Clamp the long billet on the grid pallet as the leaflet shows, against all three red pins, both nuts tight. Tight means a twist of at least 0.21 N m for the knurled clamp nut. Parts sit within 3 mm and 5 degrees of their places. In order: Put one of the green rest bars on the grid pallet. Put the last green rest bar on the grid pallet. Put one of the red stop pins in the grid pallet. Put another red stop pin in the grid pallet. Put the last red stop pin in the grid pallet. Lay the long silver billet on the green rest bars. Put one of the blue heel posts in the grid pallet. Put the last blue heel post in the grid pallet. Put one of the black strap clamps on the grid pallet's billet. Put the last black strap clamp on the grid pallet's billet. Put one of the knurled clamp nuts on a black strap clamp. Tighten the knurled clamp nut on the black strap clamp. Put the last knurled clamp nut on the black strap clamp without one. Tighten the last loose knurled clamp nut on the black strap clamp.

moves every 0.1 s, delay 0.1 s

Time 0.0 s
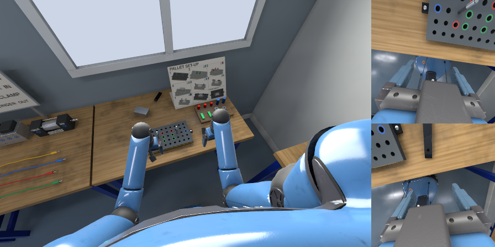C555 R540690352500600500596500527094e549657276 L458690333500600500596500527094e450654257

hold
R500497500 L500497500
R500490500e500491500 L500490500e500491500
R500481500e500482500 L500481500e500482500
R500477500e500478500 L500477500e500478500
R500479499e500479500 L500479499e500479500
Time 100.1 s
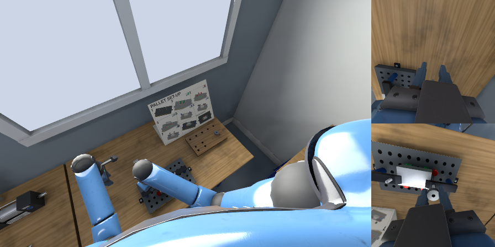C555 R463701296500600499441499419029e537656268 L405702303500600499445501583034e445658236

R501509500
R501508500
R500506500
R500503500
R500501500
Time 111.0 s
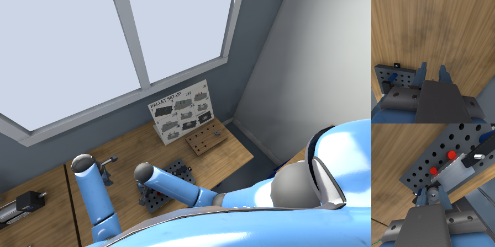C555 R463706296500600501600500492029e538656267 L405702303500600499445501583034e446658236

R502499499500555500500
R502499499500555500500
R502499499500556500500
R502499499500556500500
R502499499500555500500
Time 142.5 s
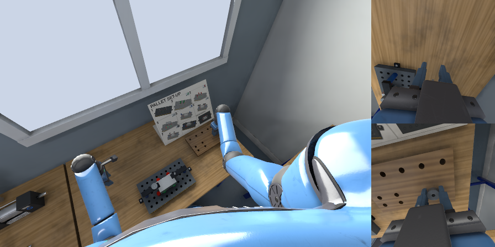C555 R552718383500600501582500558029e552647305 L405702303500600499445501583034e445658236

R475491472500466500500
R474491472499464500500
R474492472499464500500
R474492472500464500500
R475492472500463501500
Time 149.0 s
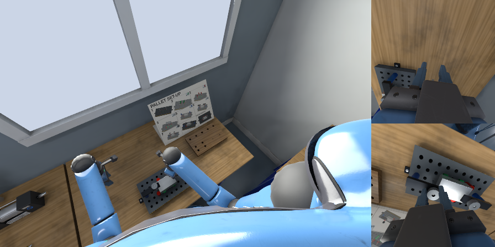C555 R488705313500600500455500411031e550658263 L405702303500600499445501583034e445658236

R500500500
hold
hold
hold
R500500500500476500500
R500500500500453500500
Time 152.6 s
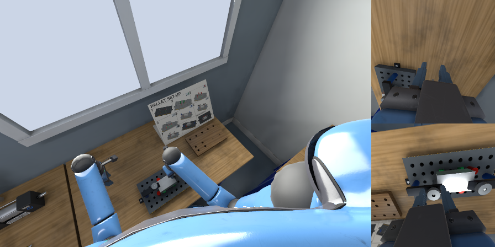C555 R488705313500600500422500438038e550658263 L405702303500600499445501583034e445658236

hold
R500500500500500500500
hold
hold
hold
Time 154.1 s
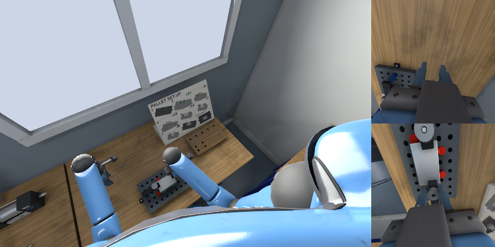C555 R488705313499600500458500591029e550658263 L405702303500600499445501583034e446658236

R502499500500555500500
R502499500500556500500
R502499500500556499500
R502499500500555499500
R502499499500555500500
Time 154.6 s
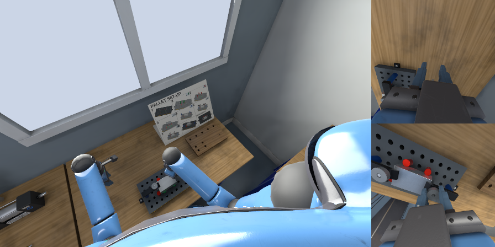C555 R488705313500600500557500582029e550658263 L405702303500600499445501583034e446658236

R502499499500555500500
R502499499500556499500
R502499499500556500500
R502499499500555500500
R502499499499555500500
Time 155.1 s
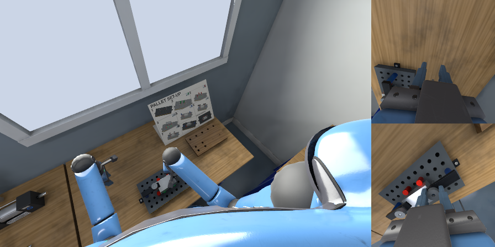C555 R488705313500600501600500492029e550658263 L405702303500600499445501583034e446658236

R501499499499555500500
R501499499500555499500
R501499499500555500500
R501499499500555500500
R501499499500555500500
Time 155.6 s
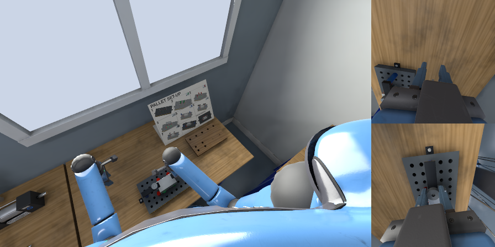C555 R488705313500600500552500415029e550658263 L405702303500600499445501583034e445658236

R501499499500555500500
R501499499500555500500
R501499500500551500515
R501499500500531500509
R501499500500511500500
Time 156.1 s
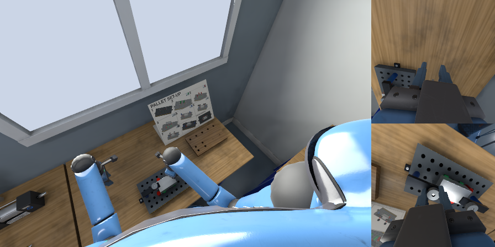C555 R488705313500600500457500410029e550658263 L405702303500600499445501583034e446658236

hold
hold
R500499500
hold
hold
hold
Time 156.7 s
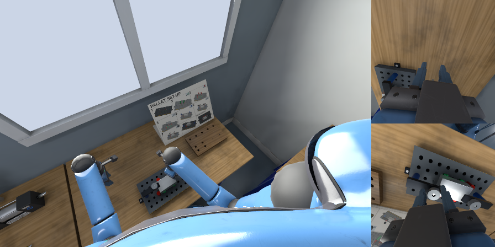C555 R488705313500600500455500411038e550658263 L405702303500600499445501583034e445658236

hold
R500500500500477500500
R500500500500454500500
R500500500500446500500
R500500500500445500500
R500499500500445500500
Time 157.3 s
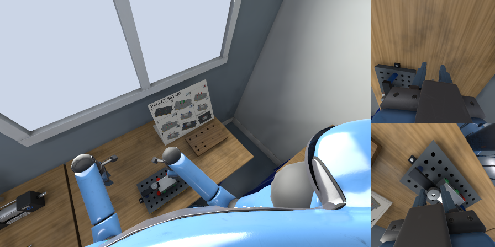C555 R488705313500600500519500402038e550658263 L405702303500600499445501583034e445658236

R500499500500446500500
R500500500500446500500
R501500499500445500500
R501500499500445500500
R500500500500445500500
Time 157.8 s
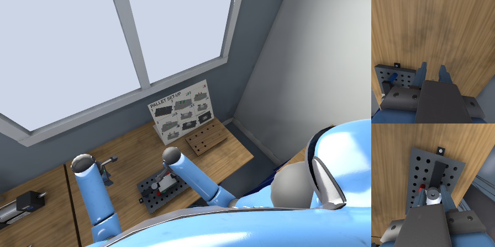C555 R489705313500600500591500457038e550658263 L405702303500600499445501583034e445658236

R500500500500445500500
R500499500500446500500
R500499500500446500500
R500500500500445500500
R500500500500445500500
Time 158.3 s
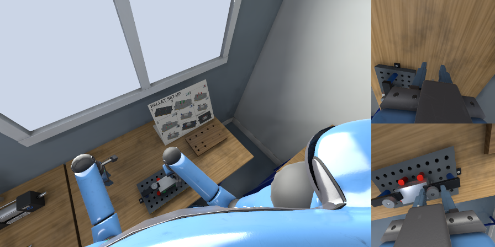C555 R489705313500600500576500565038e550658263 L405702303500600499445501583034e445658236

R500500500500446500500
R500500500500446500500
R500500500500445500500
R500499500500445500500
R500499500500446500500
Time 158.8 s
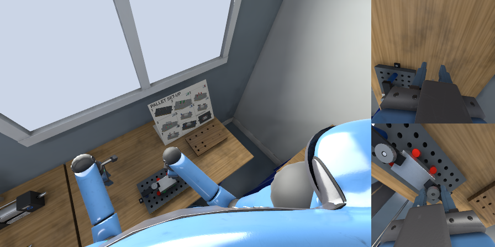C555 R488705313500600500492500600038e550658263 L405702303500600499445501583034e445658236

R500500500500446500500
R500500500500445500500
R500500500500445500500
R500500500500446500500
R500500500500446501500
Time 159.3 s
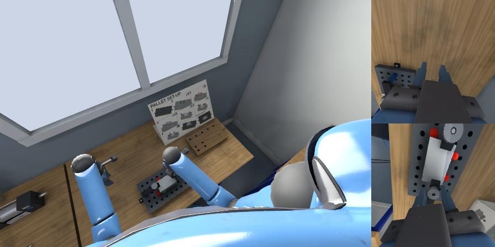C555 R488705313500600500406500534038e550658263 L405702303500600499445501583034e445658236

R500499499500445501500
R500499499500445500500
R500500500500449500500
R500500500500468500500
hold
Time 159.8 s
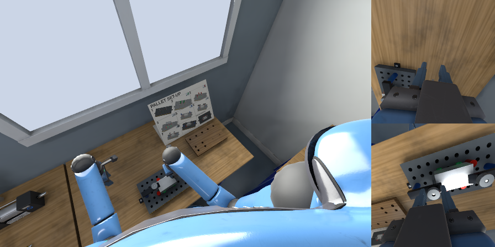C555 R488705313500600499416500446038e550658263 L405702303500600499445501583034e445658236

hold
R500500500500500500462
hold
hold
hold
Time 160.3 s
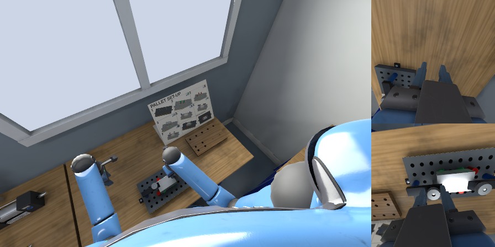C555 R488705313500600499422500438030e550658263 L405702303500600499445501583034e445658236

hold
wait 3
R501500500500523500500
R501500500500547500500
R501500500500555500500
R501500501500555500500
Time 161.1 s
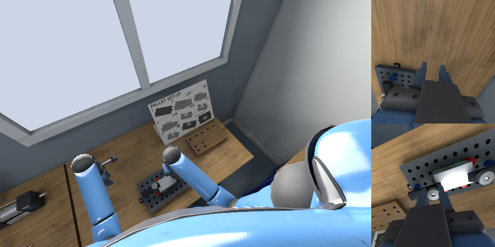C555 R488705313500600499405500468029e550658263 L405702303500600499445501583034e446658236

R501500501500554500500
R501499501500555500500
R502499501500555499500
R502499501500555499500
R502499500500555499500
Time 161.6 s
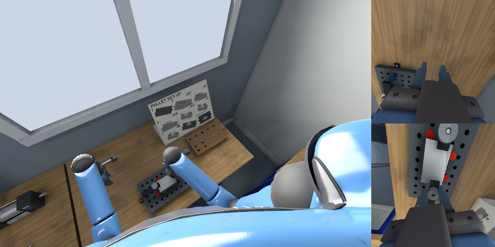C555 R488705313499600500425500566029e550658263 L405702303500600499445501583034e446658236

R502499500501555499500
R502499500500555499500
R502499500500555500500
R502499500500555500500
R502499500500555499500
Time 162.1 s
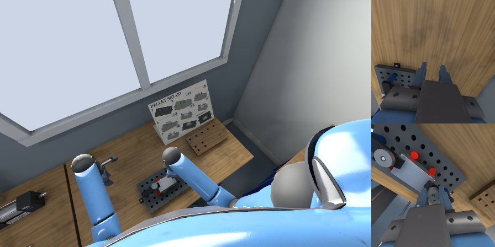C555 R488705313499600500529500596029e550658263 L405702303500600499445501583034e446658236

R502499499500555499500
R502499499500555500500
R502499499500555500500
R502499499500554500500
R502499499500554500500
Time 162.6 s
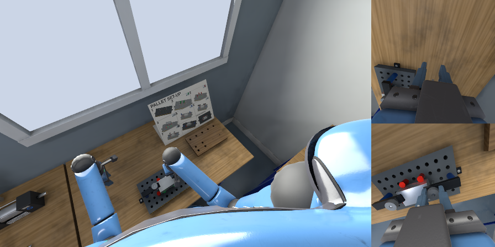C555 R488705313500600501597500523029e550658263 L405702303500600499445501583034e446658236

R502499499500555500500
R501499499500555500500
R501499499500555500500
R501499499500555500500
R501499499500555500500
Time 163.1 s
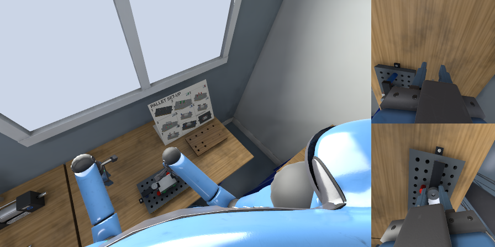C555 R488705313500600500569500427029e550658263 L405702303500600499445501583034e445658236

R501499499500554500500
R501499499500555500500
R501499499500555500500
R501499499500551500514
R501499500500531500509
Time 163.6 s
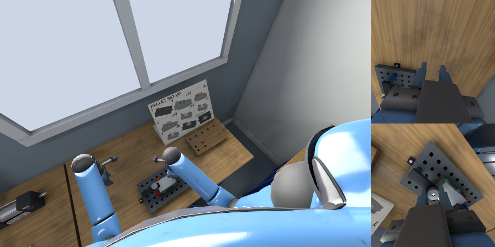C555 R489705313500600500473500404029e550658263 L405702303500600499445501583034e446658236

R501499500500511500500
hold
hold
R500499500
hold
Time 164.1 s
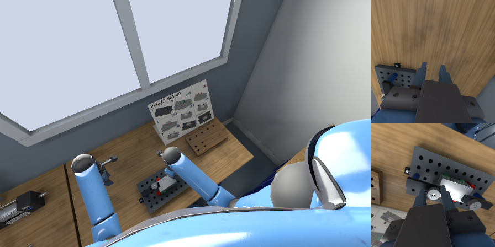C555 R489705313500600500455500411038e550658263 L405702303500600499445501583034e445658236

hold
hold
hold
R500500500500477500500
R500500500500454500500
R500500500500446500500
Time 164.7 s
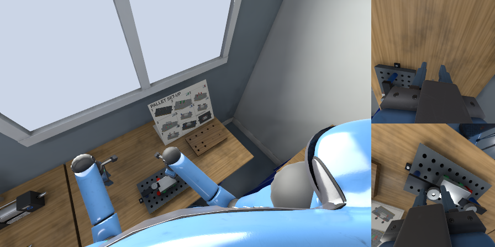C555 R488705313500600500488500401038e550658263 L405702303500600499445501583034e445658236

R500500500500445500500
R500500500499445500500
R500499499499446500500
R500499500500446500500
R501500500500445500500
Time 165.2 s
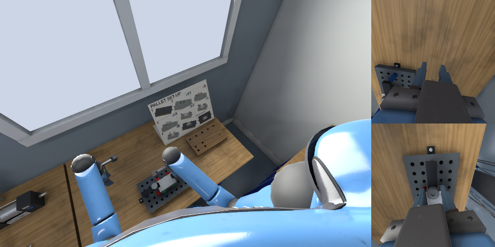C555 R488705313500600500573500432038e550658263 L405702303500600499445501583034e445658236

R501500500500445500500
R500500500500445500500
R500500500500446500500
R500500500500446500500
R500499500500445500500
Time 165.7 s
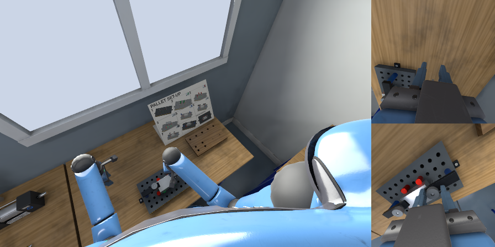C555 R489705313500600500596500528038e550658263 L405702303500600499445501583034e445658236

R500499500500445500500
R500500500500446500500
R500500500500445500500
R500500499500445500500
R500500499500445500500
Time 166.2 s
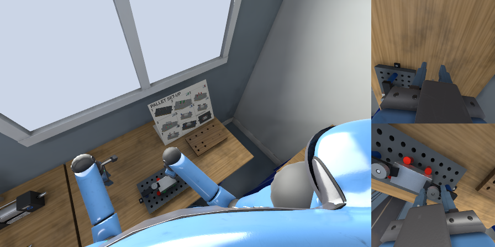C555 R488705313500600500513500599038e550658263 L405702303500600499445501583034e445658236

R500500500500445500500
R500499500500446500500
R500499500500446500500
R500500500500446500500
R500500500500445500500
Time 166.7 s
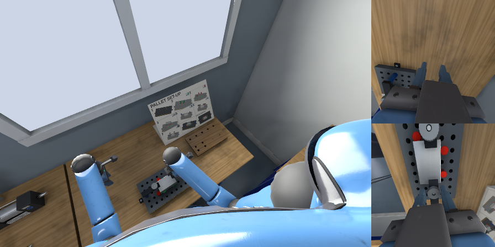C555 R488705313500600500421500561038e550658263 L405702303500600499445501583034e445658236

R500500500500445500500
R500500500500445500500
R500500500500445500500
R500499500500446500500
R500499500500449500500
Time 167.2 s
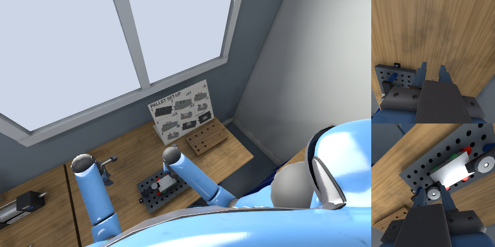C555 R488705313500600500407500463038e550658263 L405702303500600499445501583034e445658236

R500500500500468500500
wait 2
R500499500500500500462
hold
R500500500
hold
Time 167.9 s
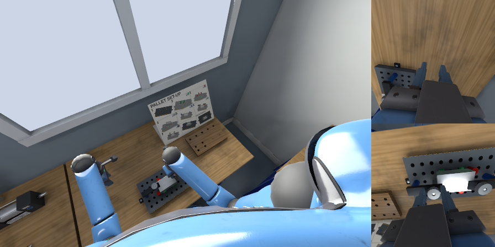C555 R488705313500600500421500438038e550658263 L405702303500600499445501583034e445658236

hold
hold
hold
hold
R501500500500523500500
R501500500500547500500
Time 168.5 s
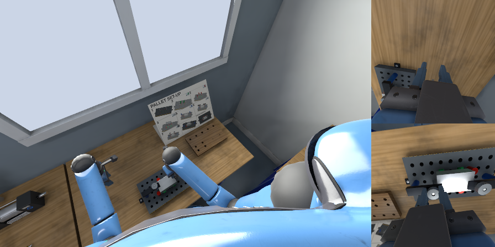C555 R488705313500600500421500438029e550658263 L405702303500600499445501583034e446658236

R501500500500555500500
R501500500500555500500
R501500500500555500500
R501500500500555500500
R501499500500555500500
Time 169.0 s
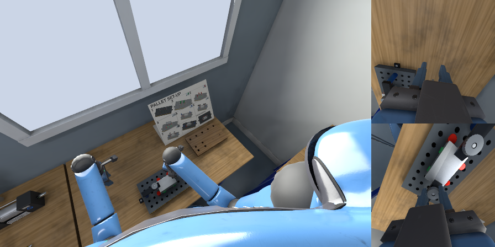C555 R488705313500600500404500530029e550658263 L405702303500600499445501583034e446658236

R502499500500555500500
R502499500500555499500
R502499500500556499500
R502499500500556500500
R502499500500555500500
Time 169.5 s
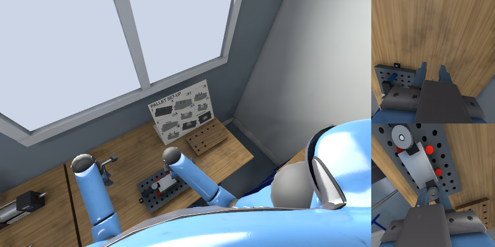C555 R488705313499600500488500599029e550658263 L405702303500600499445501583034e446658236

R502499500500555499500
R502499500500555499500
R502499499500555500500
R502499499500556500500
R502499499500555499500
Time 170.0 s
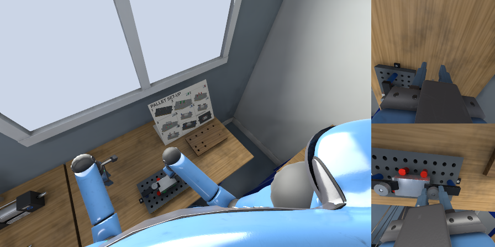C555 R488705313500600501579500561029e550658263 L405702303500600499445501583034e446658236

R502499499500555500500
R502499499500555500500
R502499499499556500500
R502499499499556500500
R501499499500555500500
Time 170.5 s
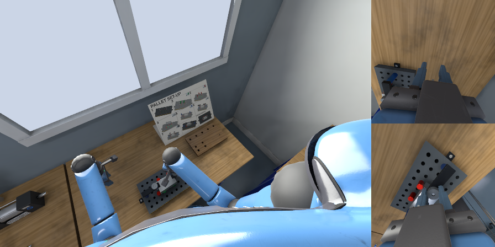C555 R488705313500600500596500472029e550658263 L405702303500600499445501583034e446658236

R501499499500555499500
R501499499500555499500
R501499499500555500500
R501499499500555500500
R501499499500555500500
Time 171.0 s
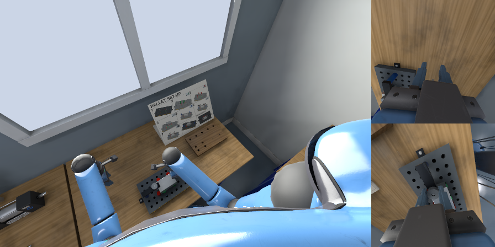C555 R488705313500600500513500401029e550658263 L405702303500600499445501583034e446658236

R501499500500551500515
R501499500500531500509
R501499500500511500500
hold
hold
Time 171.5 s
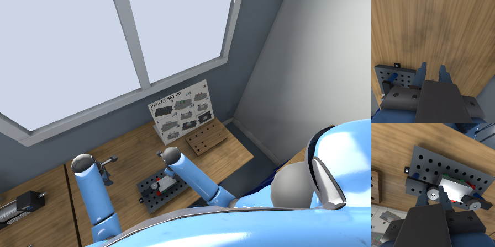C555 R489705313500600500455500411033e550658263 L405702303500600499445501583034e446658236

hold
hold
hold
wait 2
R499499499
hold
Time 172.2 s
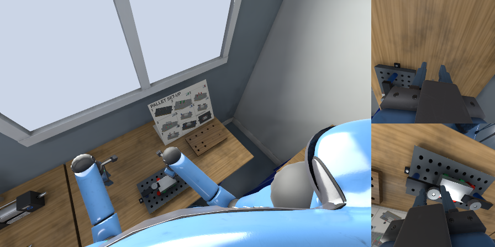C555 R488705313500600500455500410038e550658263 L405702303500600499445501583034e445658236

hold
hold
R500500500500478500500
R500500500500456500500
R500500500500449500500
R500500500500449500500
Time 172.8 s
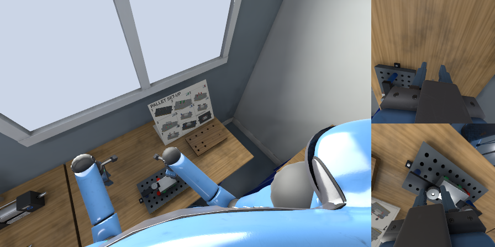C555 R488705313500600500496500400038e550658263 L405702303500600499445501583034e445658236

R500499500500448500500
R500499500500448500500
R500500500500448500500
R500500500500448500500
R500500500500448500500
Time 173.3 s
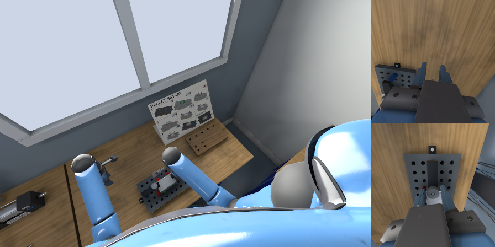C555 R488705313500600500575500434038e550658263 L405702303500600499445501583034e445658236

R500500500500449500500
R501500500500449500500
R501500500500448500500
R500499500500448500500
R500499500500448499500
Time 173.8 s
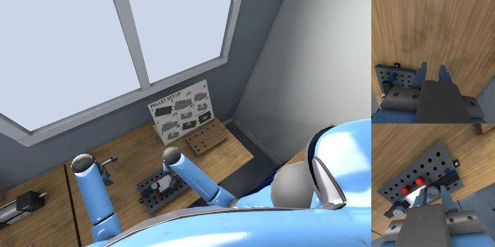C555 R488705313500600500593500536038e550658263 L405702303500600499445501583034e445658236

R500500500500448500500
R500500500500448500500
R500500500500448500500
R500500500500448500500
R500500500500449500500
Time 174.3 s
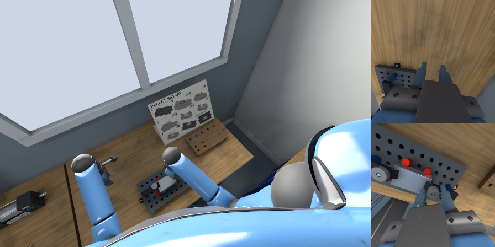C555 R488705313500600500520500598038e550658263 L405702303500600499445501583034e445658236

R500499500500448500500
R500499500500448500500
R500500500500449500500
R500500500500448500500
R500500500500448500500
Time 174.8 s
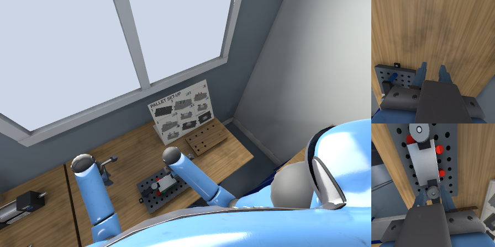C555 R488705313500600500437500578038e550658263 L405702303500600499445501583034e445658236

R500500499500448500500
R500500499500452500500
R500499500500470500500
hold
hold
